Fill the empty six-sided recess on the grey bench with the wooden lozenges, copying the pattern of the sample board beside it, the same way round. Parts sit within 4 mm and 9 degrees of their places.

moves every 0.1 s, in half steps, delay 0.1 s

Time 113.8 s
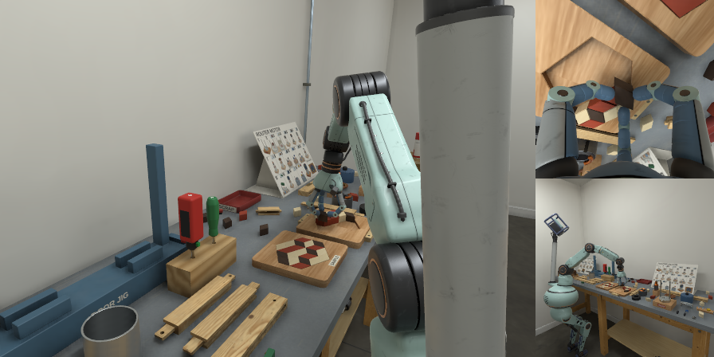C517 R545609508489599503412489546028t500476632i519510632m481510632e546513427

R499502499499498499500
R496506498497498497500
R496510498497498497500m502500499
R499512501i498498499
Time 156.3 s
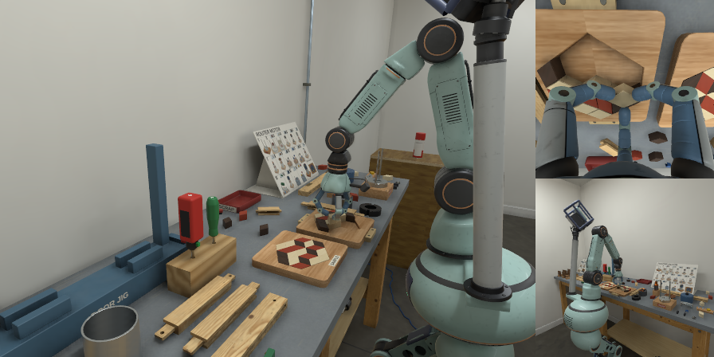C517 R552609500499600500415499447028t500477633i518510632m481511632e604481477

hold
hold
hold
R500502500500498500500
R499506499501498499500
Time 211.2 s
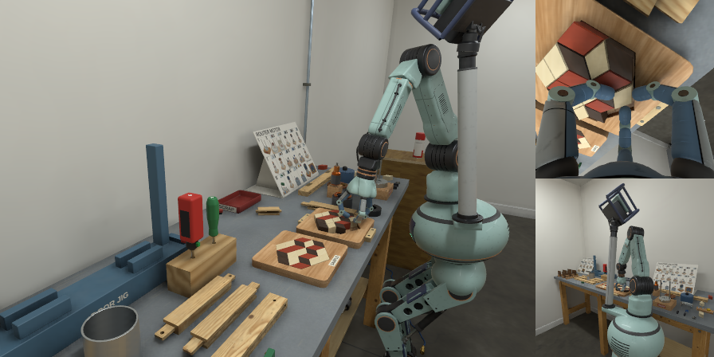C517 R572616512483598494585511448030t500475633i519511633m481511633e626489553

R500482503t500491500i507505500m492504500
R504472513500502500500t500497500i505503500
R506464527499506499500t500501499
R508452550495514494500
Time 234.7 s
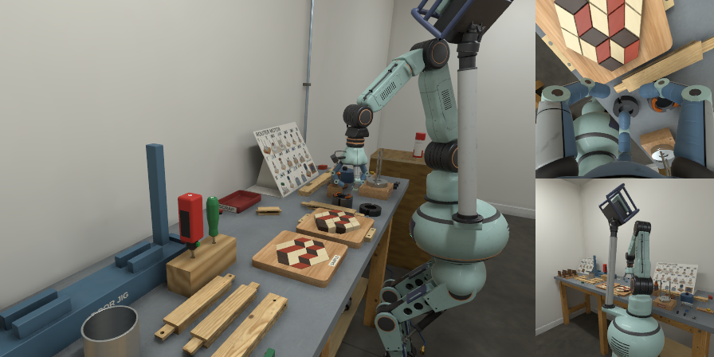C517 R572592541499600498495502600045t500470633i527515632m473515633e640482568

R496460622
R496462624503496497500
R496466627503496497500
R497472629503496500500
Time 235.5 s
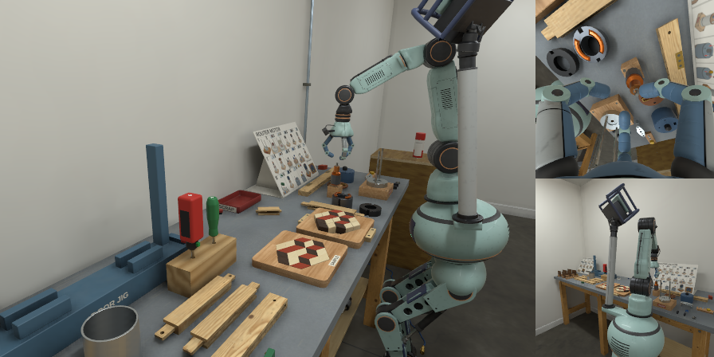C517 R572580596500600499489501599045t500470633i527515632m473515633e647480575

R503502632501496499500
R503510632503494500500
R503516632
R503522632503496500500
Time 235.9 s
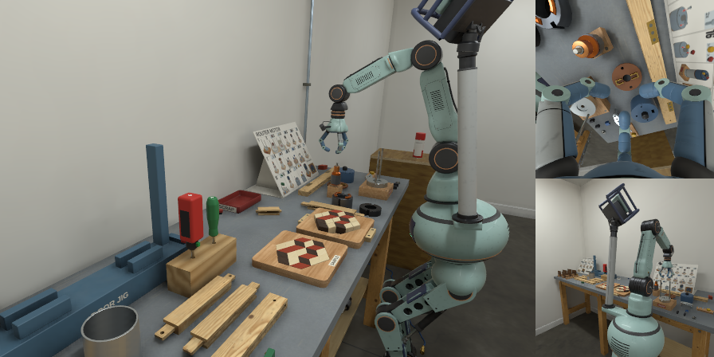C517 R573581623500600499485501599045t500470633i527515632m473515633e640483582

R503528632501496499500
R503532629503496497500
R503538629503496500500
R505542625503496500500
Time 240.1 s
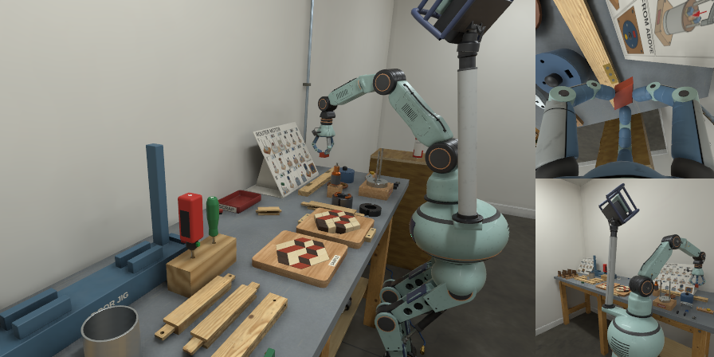C517 R570593674500600501477499597027t500477633i517510632m483511633e623502611

R468468382
R468470379
R468474379i499497499m501497499
R470478377
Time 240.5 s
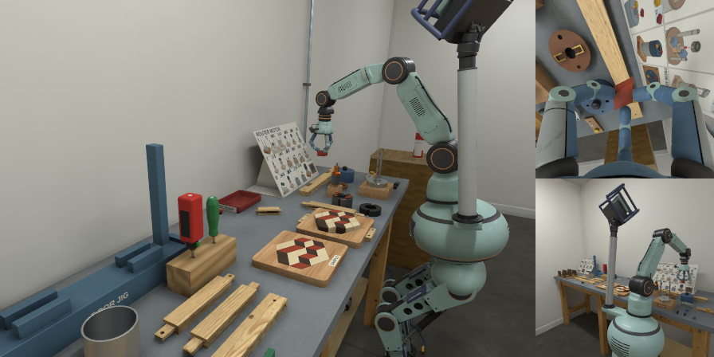C517 R563587648500600501478499597027t500477633i517510632m483511633e626493596

R473480377
R473482375
R476488375
R478492375
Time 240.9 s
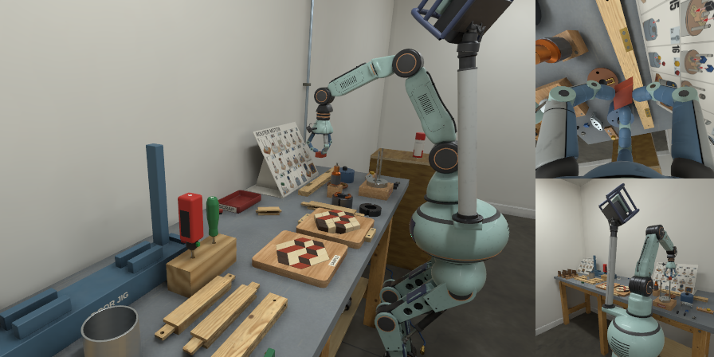C517 R558583621500600501478499597027t500477633i517510632m483511633e630488585

R480494373
R483496374500498500500
R484500375
R487504375
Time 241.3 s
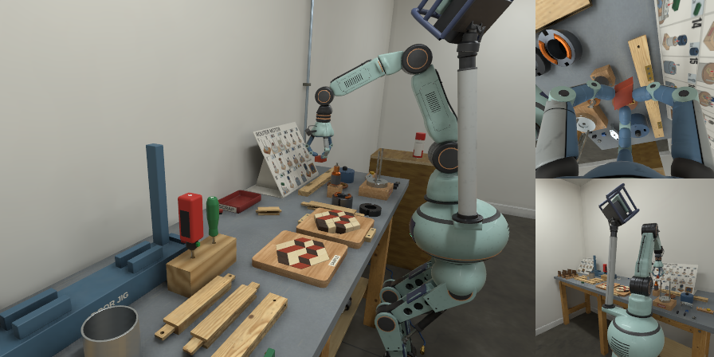C517 R554582593500600501477499597027t500477633i517510632m483511633e632485577

R487508372
R490512372
R494516374499502501500
R494518374499504501500
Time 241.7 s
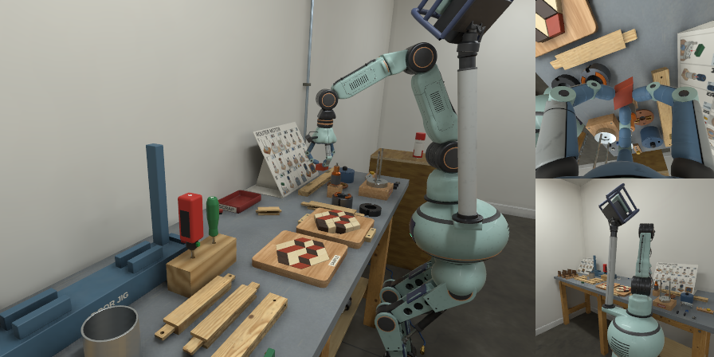C517 R552585566500600502478498597027t500477633i517510632m483511633e631486571

R494522374499506501500
R498526375497510500500
R501530376497512500500
R502534377499512501500
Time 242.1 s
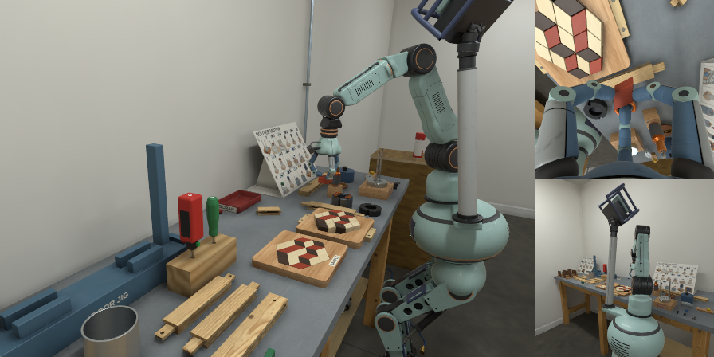C517 R552590538500600501484499599027t500477633i517510632m483511633e625488563

R504538378499512501500
R505542380497512500500
R506546384497510500500
R506546395497508500500
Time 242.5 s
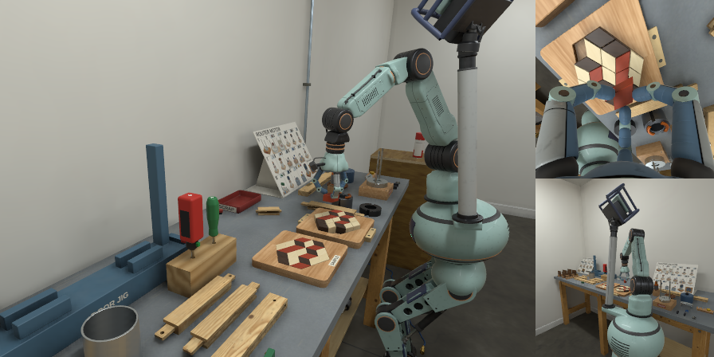C517 R554600510500600501493499600027t500477633i517510632m483511633e618494551

R507544414499506501500
R506540434499504501500
R504532452
R502522470
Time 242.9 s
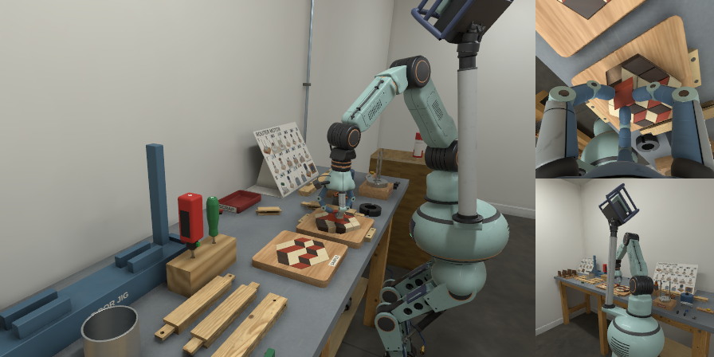C517 R555608496500600501496499600027t500477633i517510632m483511633e613499542

R502514484
R502506493
R500504497
hold
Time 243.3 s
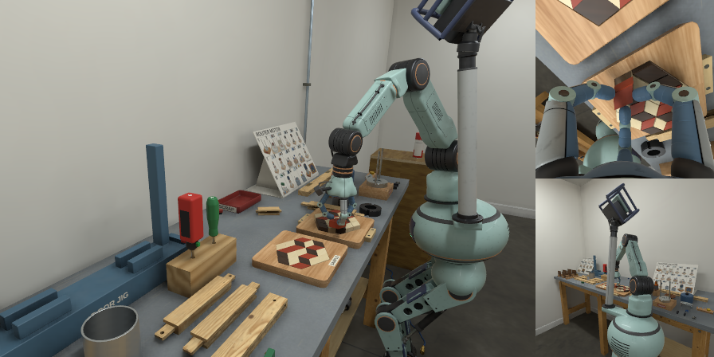C517 R555609495499600501496499600027t500477633i517510632m483511633e613501541

hold
hold
R500500500496502498500
R501504501490504498500
R500506503490504498500
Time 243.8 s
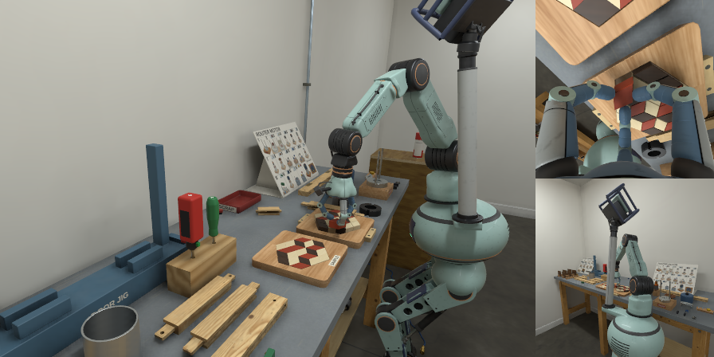C517 R555609495500600498497502600027t500477633i517510632m483511633e612500542

R499508501
R500512500
R501512499
R500512500
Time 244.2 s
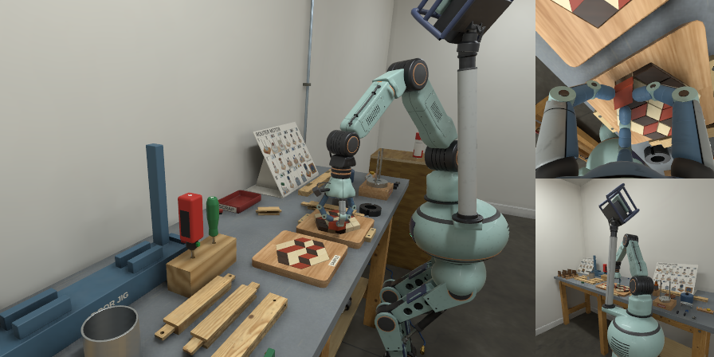C517 R555612495501600495498505600027t500477633i518510632m483511633e612501542

R500512500
R500512500
R500510500
R500508503
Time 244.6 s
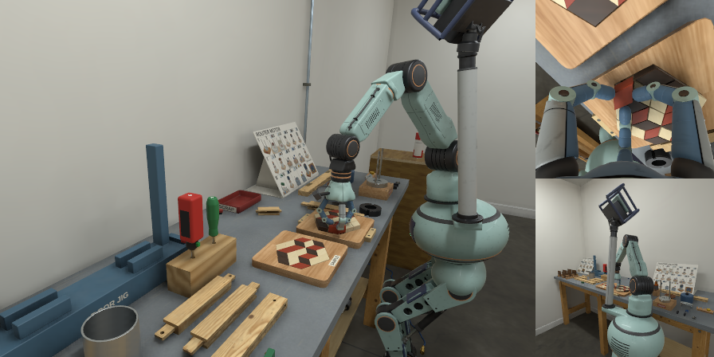C517 R555614495501600495498505600027t500477633i518510632m483511633e611502541

R500506503
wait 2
Rt500503498i499498499
R500502500t500501500i500499500m500499500
Rt500499500i501501500m499501500
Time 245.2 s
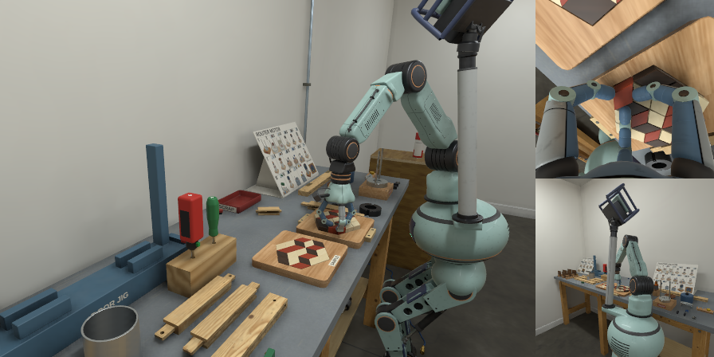C517 R555615495500600495498505600027t500476633i518510632m483510633e610502541

R500500500t500497500i503502500m497502500
R500496500t500494500i505503500m495503500
R500488500t500493499i509505500m490505500
R500474500t500496499i507504500m493504500
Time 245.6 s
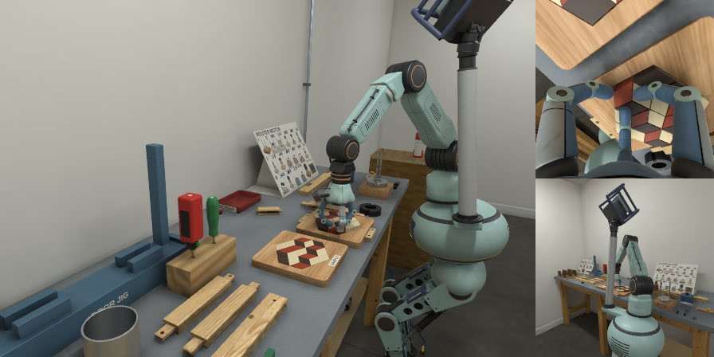C517 R555614495501600495498505600038t500471633i522513632m478513632e611502542

R500458500i504502500m496502500
R499440499503502500500
R499424499
R499416499506500500500
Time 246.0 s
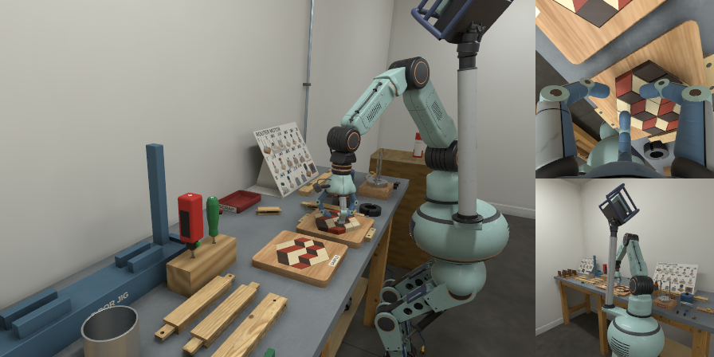C517 R555601495500600496499504600045t500469632i526515632m474515632e615497544

R500418500506500500500
R499438499504500499500
R499460499503500500500
R500480500
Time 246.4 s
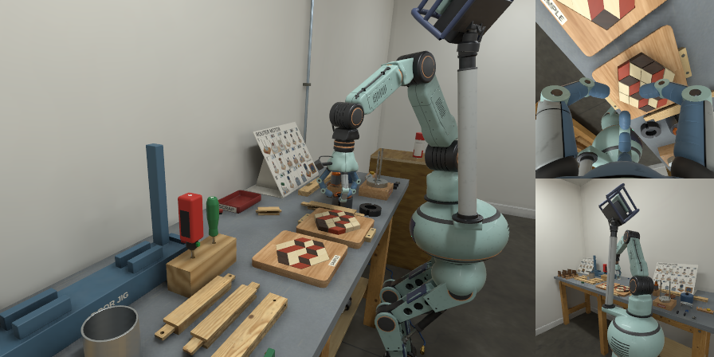C517 R555588495500600499499501600045t500469632i526515632m474515632e619494545

R500490500
hold
hold
hold
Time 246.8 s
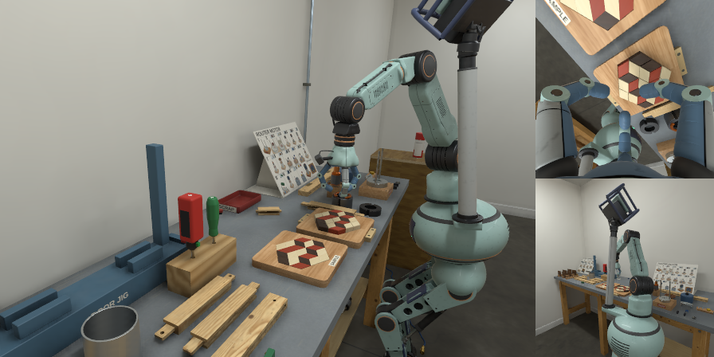C517 R555586495500600500499500600045t500469632i526515632m474515632e619494545

hold
hold
hold
hold
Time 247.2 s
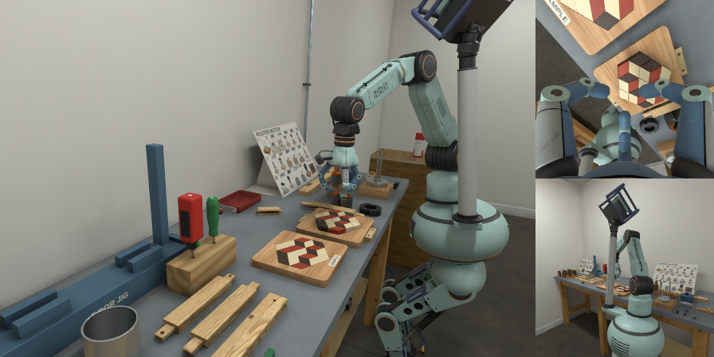C517 R555586495500600500499500600045t500469632i526515632m474515632e619494545

hold
hold
hold
hold
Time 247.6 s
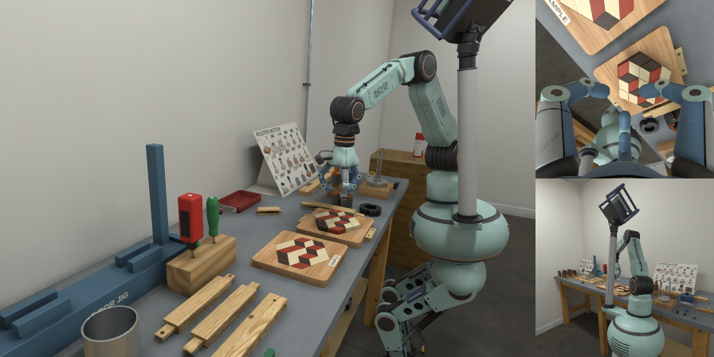C517 R555586495500600500499500600045t500469632i526515632m474515632e619494545

done
